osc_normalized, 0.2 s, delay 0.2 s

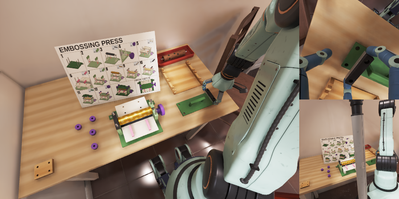R 267 -259 42, 0 -1 -100, 1 100 -1, 79, tips 0 -46 147, 44 21 147, -43 20 147. Base. Head -22 60. Camera 39 185 642, 46 -19 -87, -37 -93 0

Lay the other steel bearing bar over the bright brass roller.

[0.000, 0.000, 0.000, 0.000, 0.000, 0.000, 0.10, 0.000, 0.000, 0.000, 0.000, 0.000, 0.000, 0.000, 0.000, 0.000, 0.000, 0.000, 0.000, 0.000, 0.000]
